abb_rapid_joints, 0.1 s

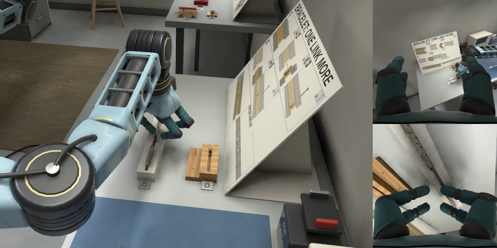R joints 81 4 -74 77 -106 93 112, 497 74 39, 12 14 -98, -75 67 0, 16, tips 19 -16 110, 19 16 109, -19 17 109, -19 -17 110. L joints 16 75 50 126 105 -80 94, 386 309 393, 84 -46 -30, -51 -85 -15, 112, tips 19 66 131, 19 -66 131, -19 -66 131, -19 66 131. Torso joints 591. Base. Camera 461 -543 527, 11 79 -60, 99 -11 3
T_ROB_R: MoveAbsJ [81.2,4.3,-73.9,77.5,-106.2,93.0,111.8], vmax, fine, tool0;
T_ROB_R: g_MoveTo 15.8;
T_ROB_R: Set_thumb [18.5,-15.6,109.7];
T_ROB_R: Set_index [18.6,16.4,109.2];
T_ROB_R: Set_middle [-18.6,16.9,109.5];
T_ROB_R: Set_ring [-18.6,-17.1,109.6];
T_ROB_L: MoveAbsJ [16.1,75.1,50.0,126.0,104.8,-79.8,94.0], vmax, fine, tool0;
T_ROB_L: g_MoveTo 111.7;
T_ROB_L: Set_thumb [18.6,66.1,131.0];
T_ROB_L: Set_index [18.6,-66.2,131.0];
T_ROB_L: Set_middle [-18.6,-66.2,131.0];
T_ROB_L: Set_ring [-18.6,66.2,131.0];
Set_torso [591.1];
Set_base [0.0,0.0,0.0];

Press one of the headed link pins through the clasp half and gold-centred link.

T_ROB_R: MoveAbsJ [80.4,5.6,-74.0,79.6,-106.3,91.9,109.5], vmax, fine, tool0;
T_ROB_R: g_MoveTo 13.1;
T_ROB_R: Set_thumb [18.5,-13.4,109.1];
T_ROB_R: Set_index [18.6,13.2,108.5];
T_ROB_R: Set_middle [-18.6,13.4,108.8];
T_ROB_R: Set_ring [-18.6,-13.4,108.6];
